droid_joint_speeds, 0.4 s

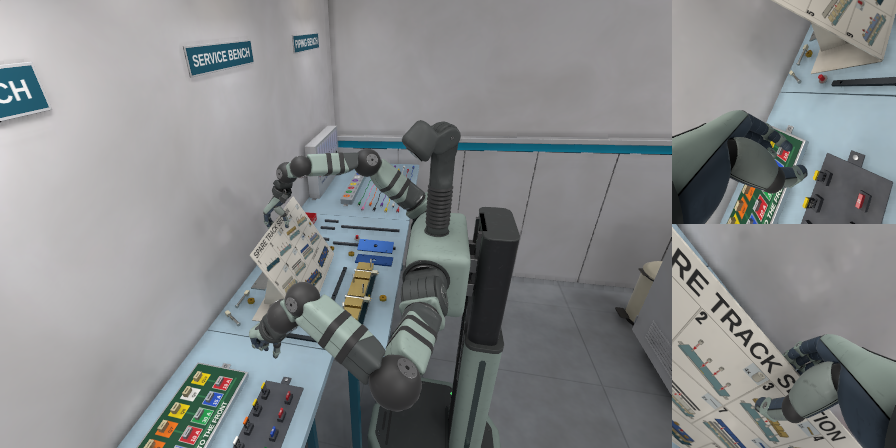R joints 137 0 47 57 64 -44 -34, 580 -73 242, -25 -1 -97, 97 5 -25, 42, tips 13 12 104, 18 67 106, 3 67 105, -10 67 103. L joints 160 83 48 112 75 -15 -82, 430 373 151, 0 0 -100, -90 43 0, 12, tips 13 -22 104, 13 -57 106, 6 -37 62, -9 -34 55. Torso joints 669. Base. Camera 72 933 842, 25 -84 -48, -96 -26 -6

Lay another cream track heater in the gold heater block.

[0.00, 0.00, 0.00, 0.00, 0.00, 0.00, 0.00, 0.62, 0.000, 0.013, 0.000, 0.000, -0.018, 0.000, 0.000, -0.017, 0.000, 0.000, -0.017, 0.000, 0.00, 0.00, 0.00, 0.00, 0.00, 0.00, 0.00, 0.85, 0.000, 0.000, 0.000, 0.000, 0.000, 0.000, 0.000, 0.000, 0.000, 0.000, 0.000, 0.000, 0.000, 0.000, 0.000, 0.000]
